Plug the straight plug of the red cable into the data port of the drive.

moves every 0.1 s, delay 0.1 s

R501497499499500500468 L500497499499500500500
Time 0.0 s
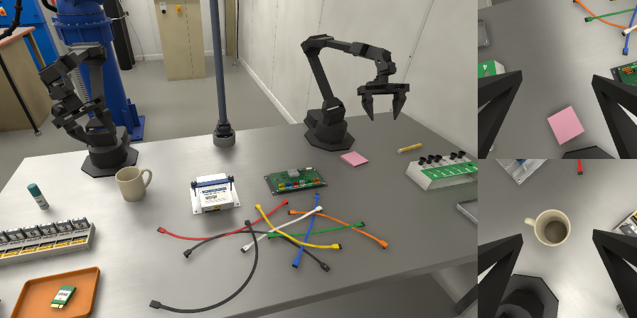C536 R400604415549585481458504409066 L616605443496579439401504511066

R502497497497496501500
R505497493494490503500
R510500487488476506500
R517506480482461510500
R522511477478449513500
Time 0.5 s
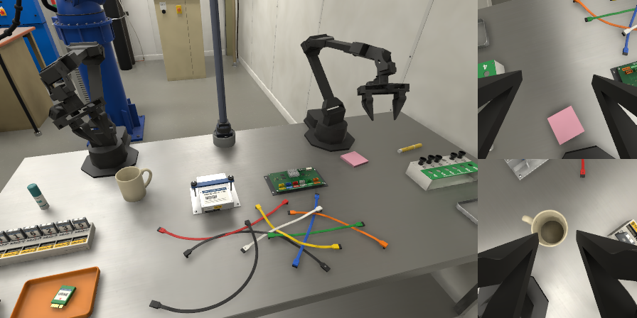C536 R402605413548586483478493403034 L616605443496579439401504511066

R525515475476443514500
R526516475476440513500
R526517475476438512500
R525517476478438511500
R524517476478438511500
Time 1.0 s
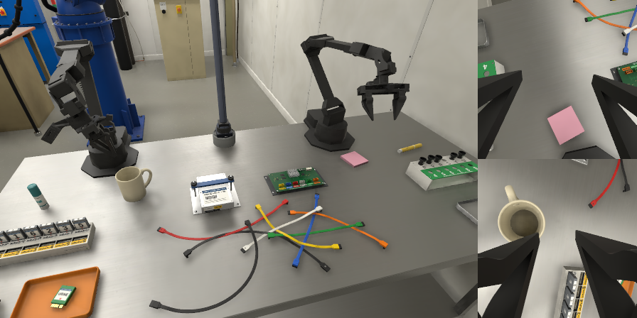C536 R411614404541591493564466431034 L616605443496579439401504511066

R523517477479437510500
R523516477480437509500
R523517479481436507500
R522517480483436507500
R520517482484435506500
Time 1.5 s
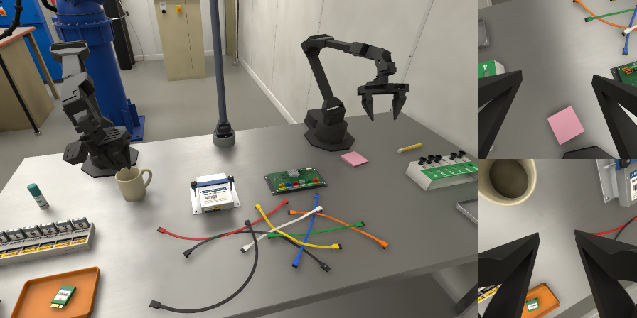C536 R418621397532595501594468506034 L616605443496579439401504511066

R520516482485435505500
R519515483486435504500
R519515482487435504500
R518516482488434503500
R517516483489434503500
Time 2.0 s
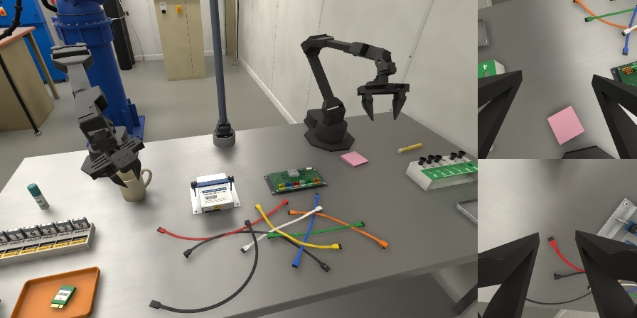C536 R425628391522597508553482583034 L616605443496579439401504511066

R516516483490434502500
R516515484491434501500
R515515485493434501500
R515515485494433500500
R515515486495433500500
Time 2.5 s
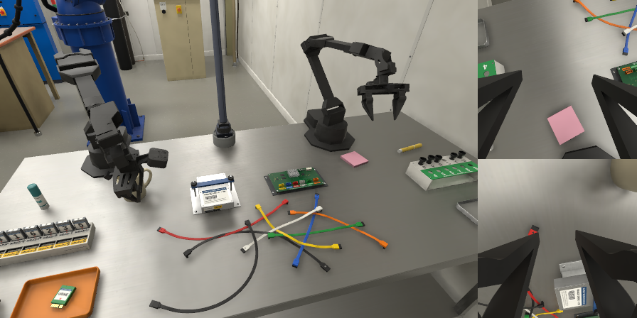C536 R430636385510599512466492594034 L616605443496579439401504511066

R514515486496433500500
R514515487497434499500
R514514488499434499500
R513514488500434499500
R512514488501434499500
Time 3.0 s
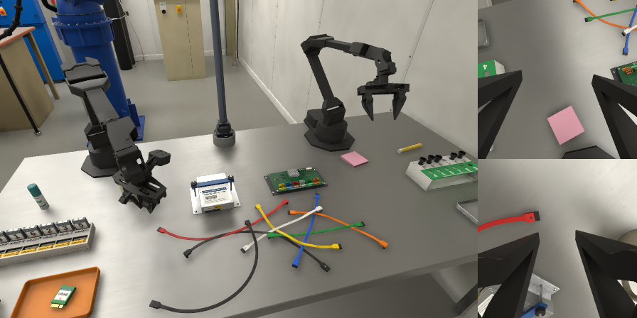C536 R434644380498599514402495520034 L616605443496579439401504511066

R511514489502437498500
R511513490503442498500
R509510492502453499500
R507505493502465499500
R505501495501478499500
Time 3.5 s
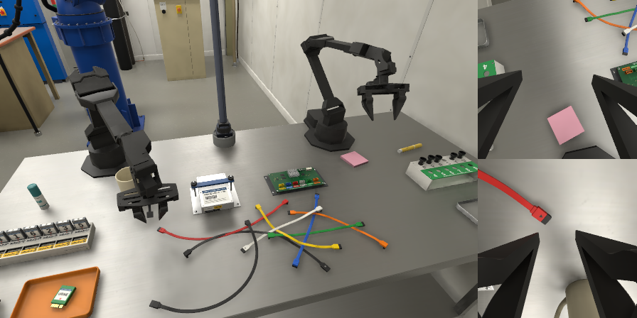C536 R437649378490598514410497456034 L616605443496579439401504511066

hold
hold
hold
R503495498
R505498499499498499500
R507502501499497498500
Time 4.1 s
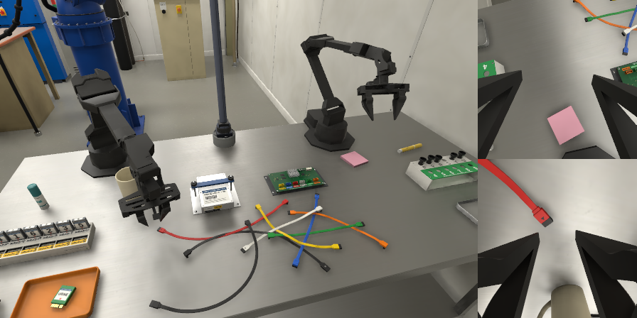C536 R437650377489598515415498448034 L616605443496579439401504511066

R509511503500495499500
R510519505500495500500
R509524506500495501500
R508524505
R506518503
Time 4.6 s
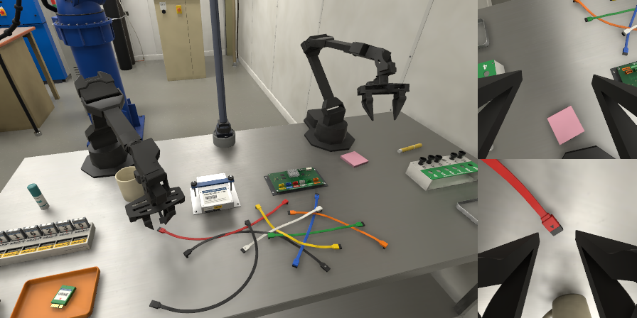C536 R440658379488598514418498443034 L616605443496579439401504511066

R504513502
hold
R502502501
hold
hold
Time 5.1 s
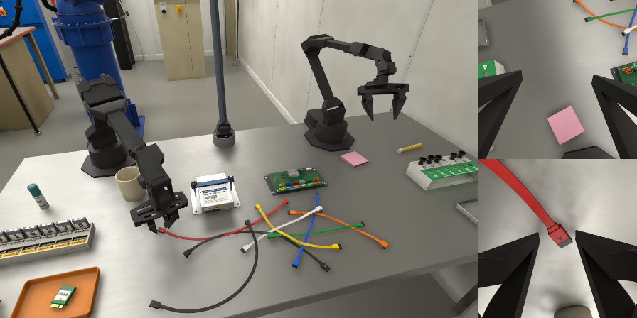C536 R441661379487598514418498442034 L616605443496579439401504511066

R499499498
R497499497
hold
R497499497500500500466
hold
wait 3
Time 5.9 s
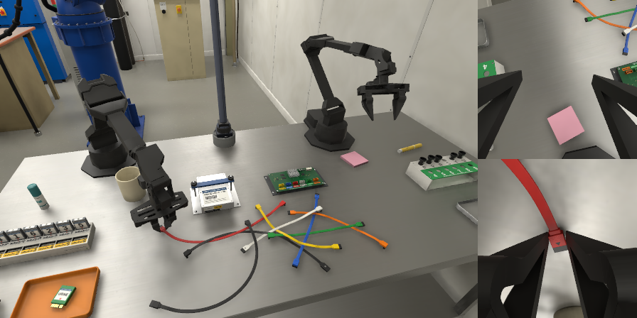C536 R441661379488598515419498442013 L616605443496579439401504511066

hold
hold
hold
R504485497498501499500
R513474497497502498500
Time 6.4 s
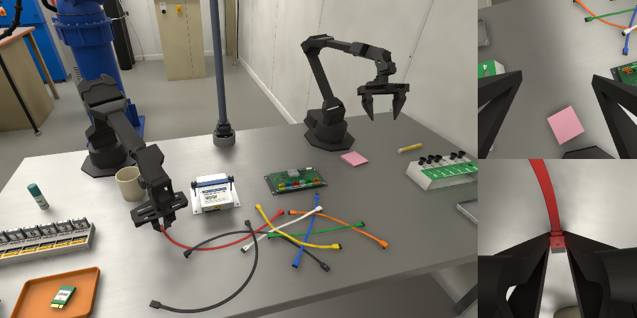C536 R441660379487598515418498442013 L616605443496579439401504511066

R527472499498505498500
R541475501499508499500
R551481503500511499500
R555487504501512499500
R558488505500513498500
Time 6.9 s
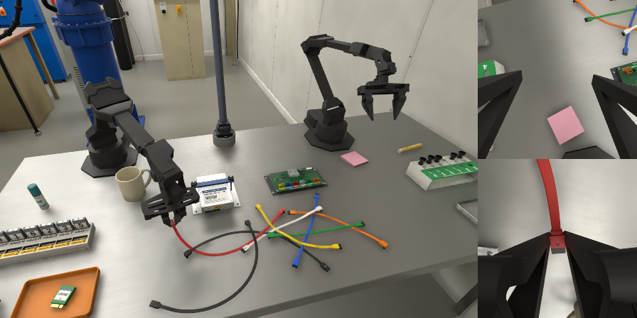C536 R454654379489598516412498452013 L616605443496579439401504511066

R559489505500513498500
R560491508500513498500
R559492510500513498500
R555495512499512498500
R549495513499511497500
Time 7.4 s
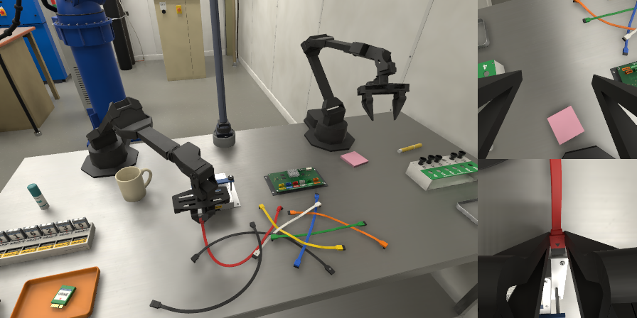C536 R475653382493598518405499470013 L616605443496579439401504511066

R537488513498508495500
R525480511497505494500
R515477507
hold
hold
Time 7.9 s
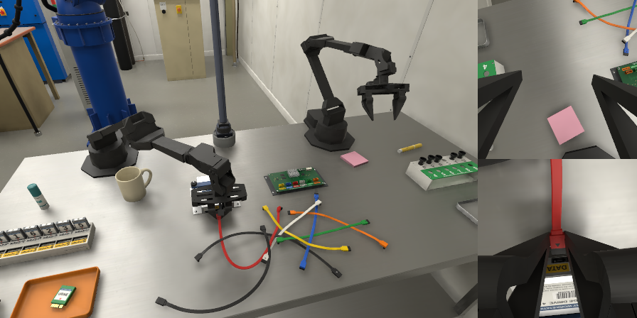C536 R483654385496598518403500478013 L616605443496579439401504511066

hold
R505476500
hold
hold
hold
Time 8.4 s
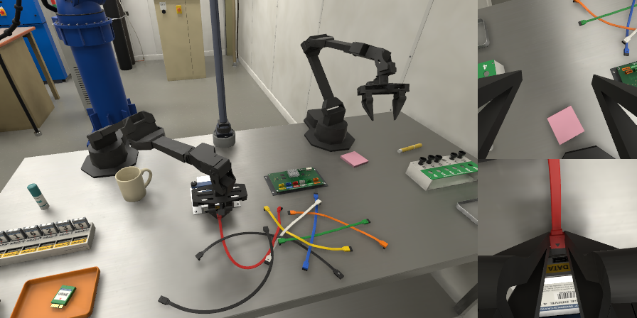C536 R483654386496598518403500478013 L616605443496579439401504511066

hold
hold
R505476500497499495500
R505476501496499494500
R505476502496499493500
R505472503495498491500
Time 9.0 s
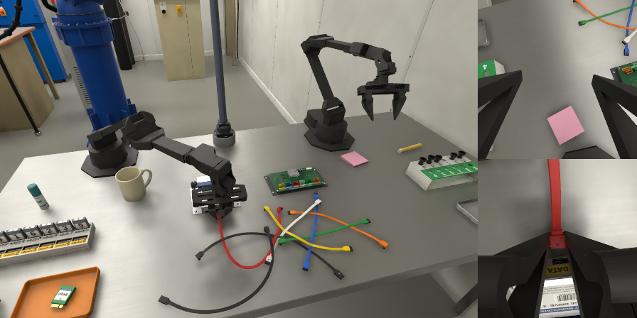C536 R483655386496598518403500478013 L616605443496579439401504511066

R505471504494498491500
R504472504
R504472504495499492500
hold
hold
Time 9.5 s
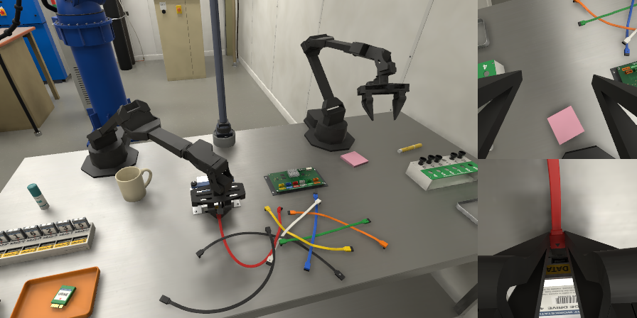C536 R483656388500599516403504477013 L616605443496579439401504511066

hold
hold
hold
R505471499495500495500
hold
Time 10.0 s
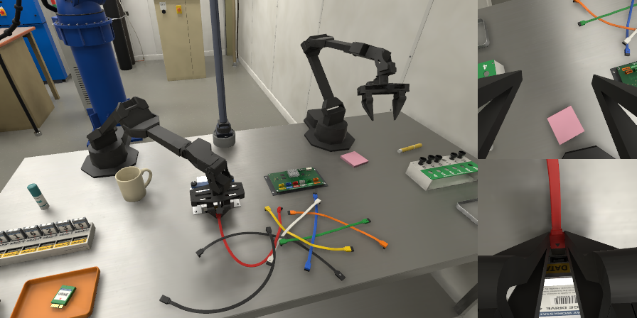C536 R483656388500599515403504477013 L616605443496579439401504511066

R504469499494501494500
R504469500494501494500
R505468500
R505469501495501494500
hold
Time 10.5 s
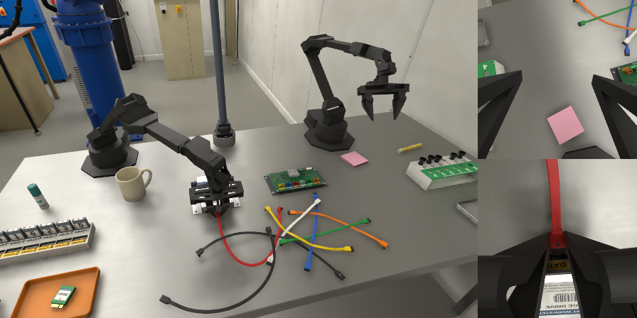C536 R482655389501599513403504478013 L616605443496579439401504511066

hold
hold
hold
R506472500
R506473502
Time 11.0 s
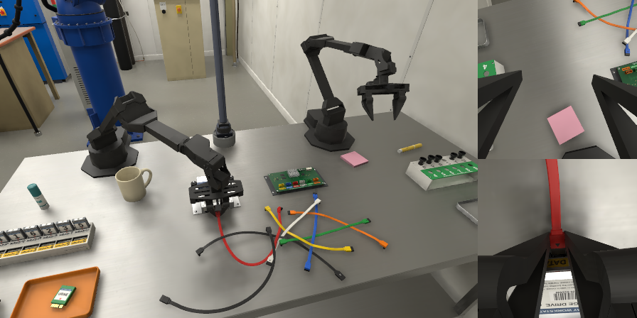C536 R482655389502599513402504478013 L616605443496579439401504511066

R506476506498499497500
R504479510499498498500
R504480510
hold
hold
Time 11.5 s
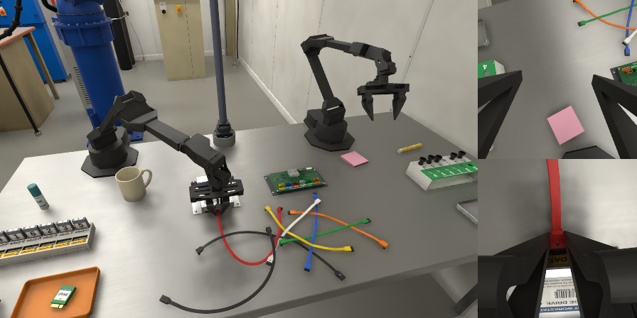C536 R482655390501599512402504479013 L616605443496579439401504511066

R506482511500496498500
R507483514501494498500
R508483516501494499500
R508484519502494499500
R508484521
R509486523503495499500
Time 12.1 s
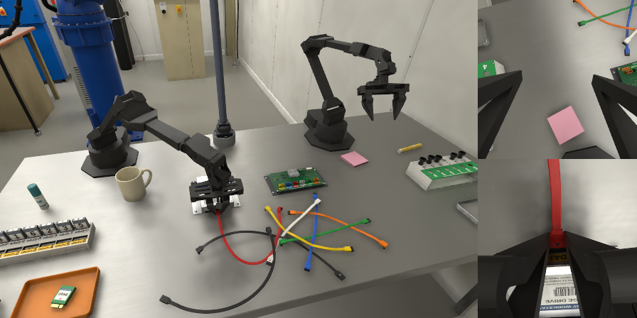C536 R482655390501599513403504476013 L616605443496579439401504511066

R508486525503495500500
R508486527504495500500
hold
hold
R508486518502497499500
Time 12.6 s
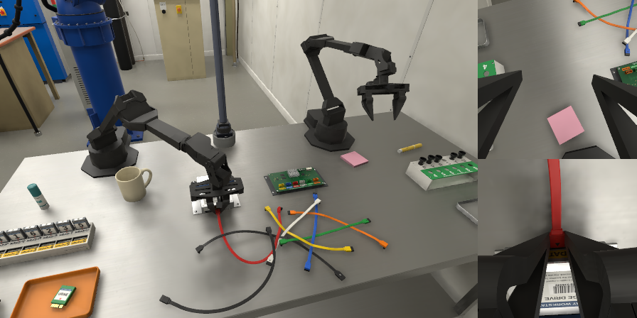C536 R482655391500599513403503476013 L616605443496579439401504511066

R507485511500498498500
R505484504499499497500
R504483498498500497500
R503483497
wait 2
R504483499498500497523
R505484501499500497500
R505484502
R505482501
R505472499498499496500
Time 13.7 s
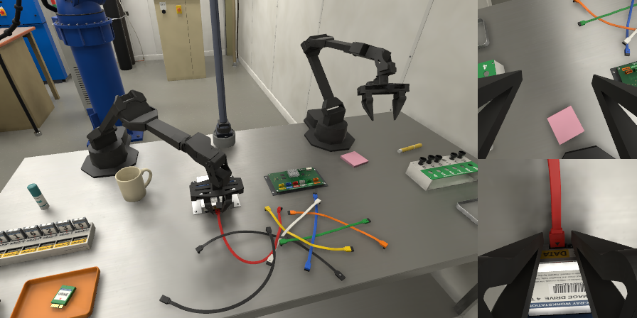C536 R482654391500599513403503476036 L616605443496579439401504511066

R506459497497499495500
R505443495
R505430494496500494500
R503424494495500493500
R501425493494501493500
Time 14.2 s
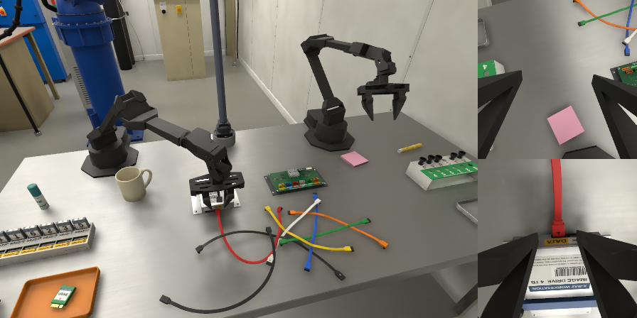C536 R483644390500599513403503475036 L616605443496579439401504511066

R500432493494501493500
R500441493494501493500
R500452495
hold
hold
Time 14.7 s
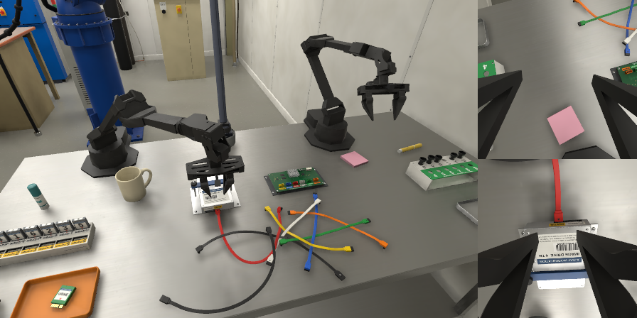C536 R483633389502599511403505475036 L616605443496579439401504511066

hold
L496498493499501499468
L490499485500503499500
L478502470500505499500
L466504457500508500500
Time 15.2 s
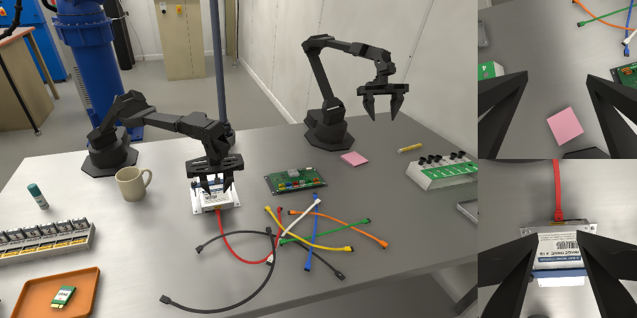C536 R483632389502599511403505475036 L614606441496579439401504512046

L456506447500510499500
L451509443500511499500
L448513443500511499500
L447515444500511499500
L447516445500511500500
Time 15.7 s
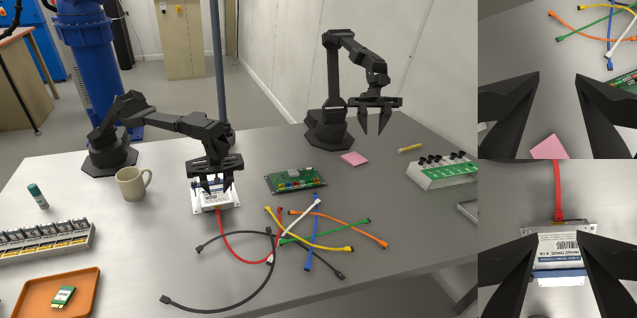C536 R483632389503599510403505475036 L598611423489581442403503524034

L448516445499511500500
L447517445499510500500
L447517445499509500500
L447516446500509500500
L448516447500509500500
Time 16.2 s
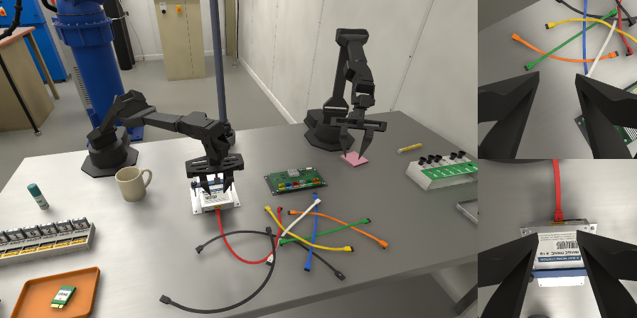C536 R483632389503599510403505475036 L578619403481582446407503536034

L447516447500509500500
L446517447500508500500
L445518449500508501500
L445520450500507501500
L445522452500507501500
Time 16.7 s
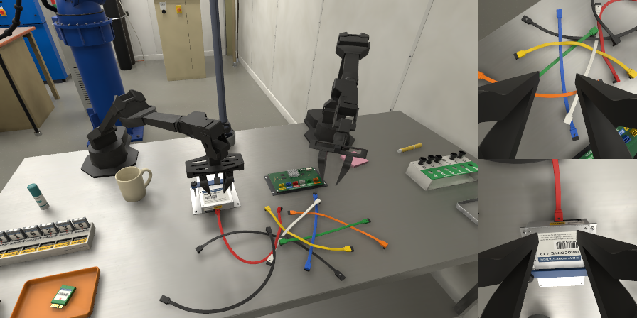C536 R483632389503599510403505476036 L559628385476583450411502546034

L445522453500506501500
L445521454500506500500
L445520454500505500500
L445520455499505500500
L446521456499504501500
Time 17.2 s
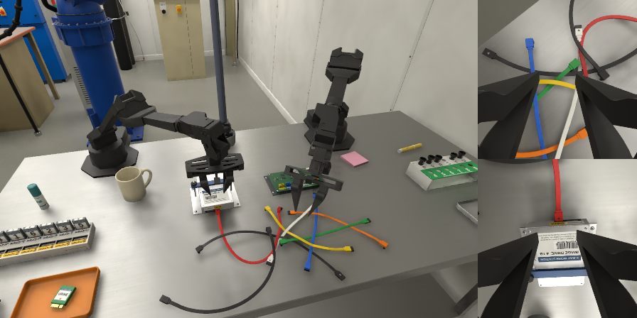C536 R483632389503599510403505476036 L536639366472584454415501553034

L449521460
L454519465499502501500
L464513474
L474506481
L484499488
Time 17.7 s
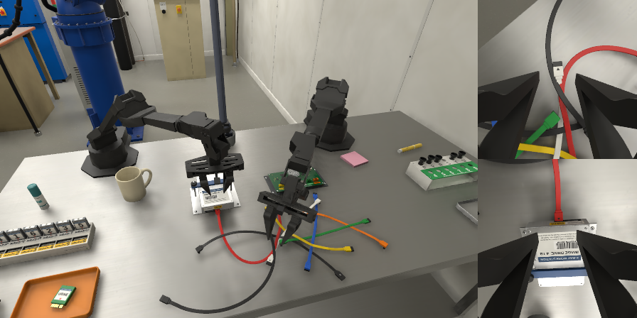C536 R483632389503599510403505476036 L520650354470585456417500556034

hold
hold
hold
L500490494497499501493
L503493491
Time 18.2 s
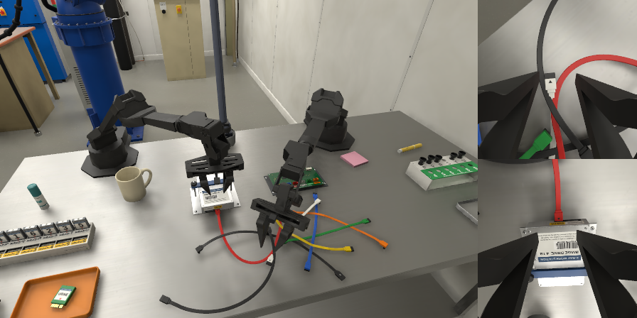C536 R483632389503599510403505476036 L519651353471585456417500556034

L505501488496498501500
L506509486496497502500
L506516488497498501500
L505521492499498501500
L503518495
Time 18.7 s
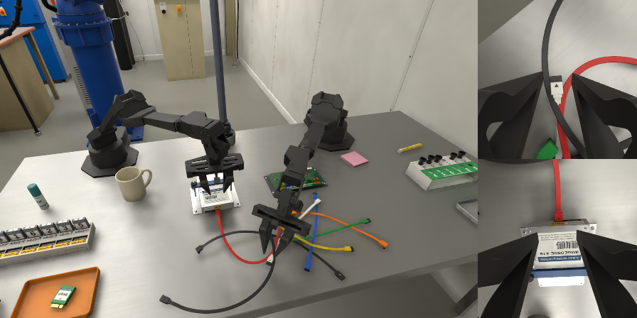C536 R483632389503599510403505476036 L520656350471584454416501554027

L501511497
hold
L500498498499500501500
hold
hold
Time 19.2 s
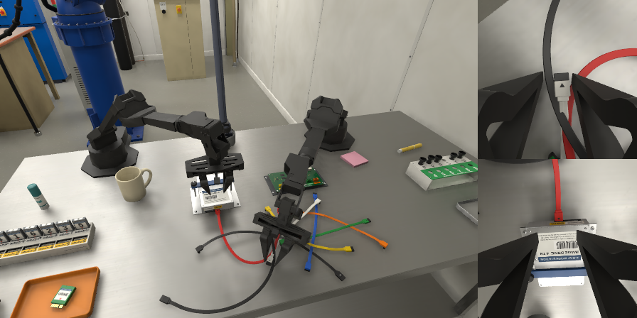C536 R483632389503599510403505476036 L521661350471584454416500554027

hold
L500497499499500500496
hold
L500497499499500500496
hold
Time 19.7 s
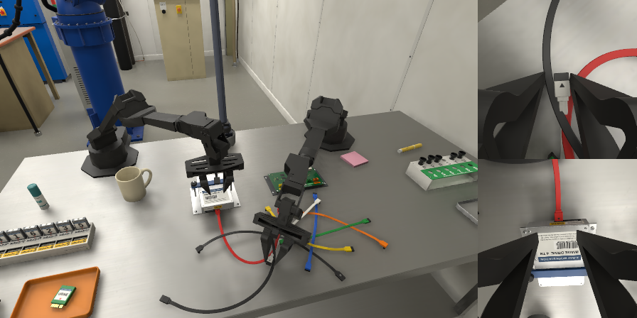C536 R483632389503599510403505476036 L521661350471584454416500554021

L501497498499500500496
hold
L502497498499500500496
hold
L503497497499500500496
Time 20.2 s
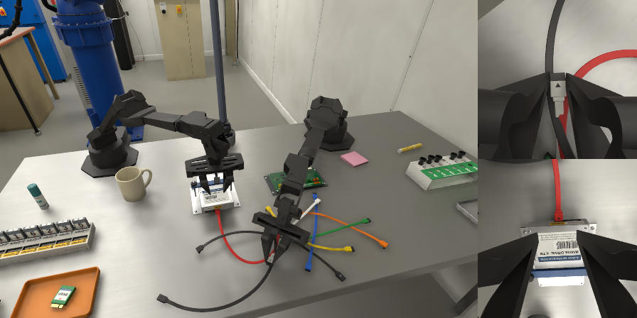C536 R483632389503599510403505476036 L520661350471584455416500554015

hold
L503497497499500500496
hold
hold
hold
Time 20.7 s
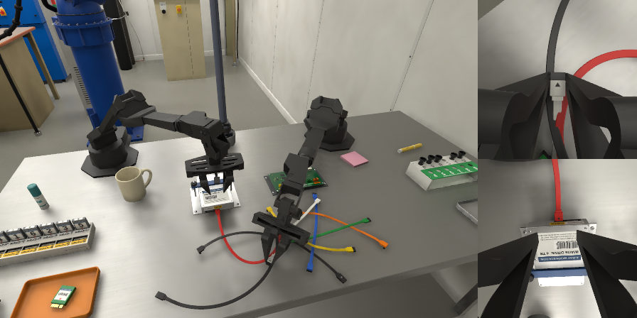C536 R483632389503599510403505476036 L520661350471584455416500554015

hold
hold
hold
hold
hold
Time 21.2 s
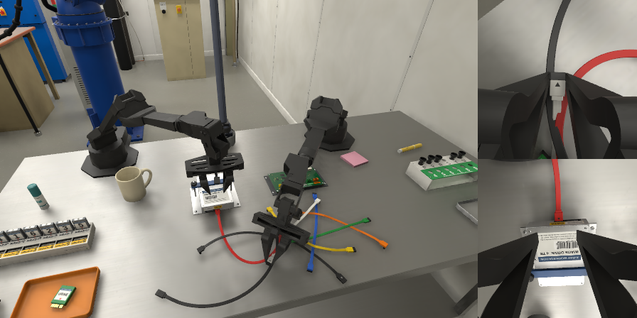C536 R483632389503599510403505476036 L520661350471584455416500554014

hold
hold
hold
hold
hold
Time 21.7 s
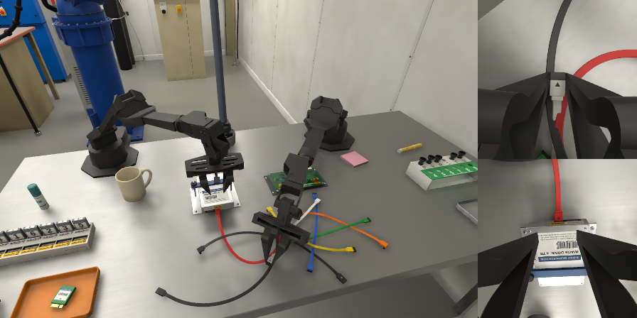C536 R483632389503599510403505476036 L520661350471584455416500554014

hold
hold
hold
hold
hold
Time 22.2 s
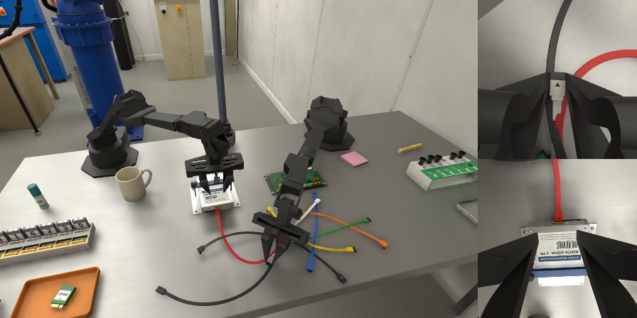C536 R483632389503599510403505476036 L520661350471584455416500554014

hold
hold
hold
hold
hold
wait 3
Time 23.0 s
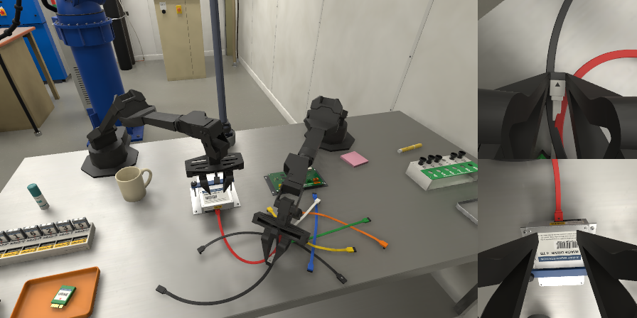C536 R483632389503599510403505476036 L520661350471584455416500554014

hold
hold
hold
hold
hold
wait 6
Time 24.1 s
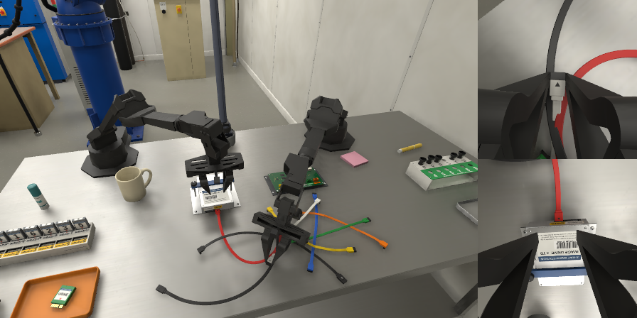C536 R483631389503599510403505476036 L520661350471584455416500554014

hold
hold
hold
hold
hold
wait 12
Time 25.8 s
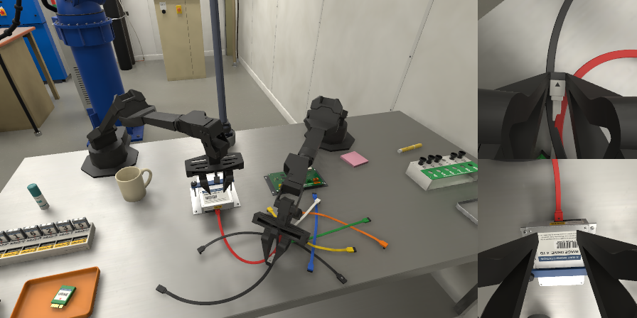C536 R483631389503599510403506476036 L520661350471584455416500554014

hold
hold
hold
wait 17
L499483496498500501500
L495470496496501501500
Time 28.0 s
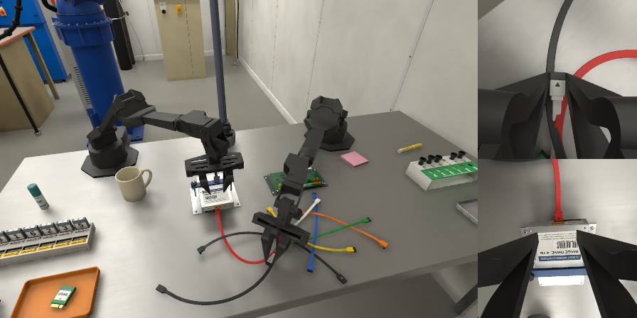C536 R483631389503599510403506476036 L520661350471584454416500554014

L488459497495502502500
L481452500494503502500
L476457504495504502500
L473469508496504502500
L473482510497504501500
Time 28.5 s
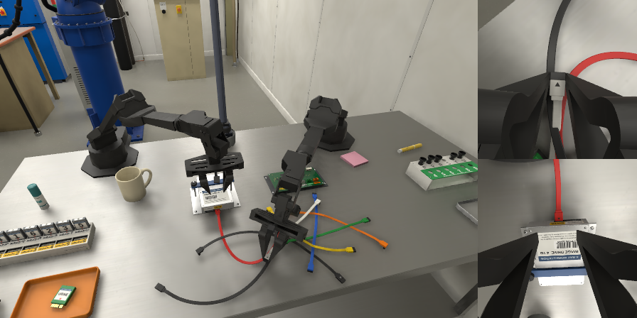C536 R483631389503599510403506476036 L516657352470584456418501557014

L474492511498504501500
L473495511499505501500
L473497510499505501500
L474498509498504502500
L476497507497504502500
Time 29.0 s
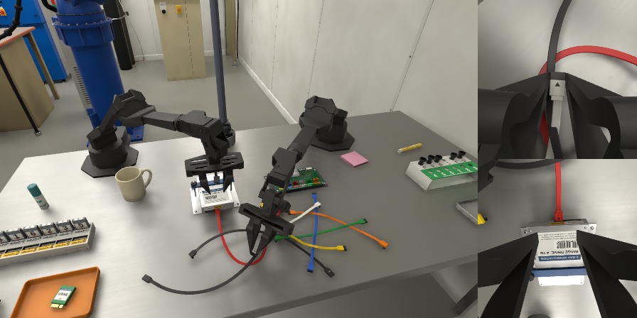C536 R483631389503599510403506476036 L508659356468585458421501561014

L481498506498503502500
L487503505499502501500
L491501504
hold
hold
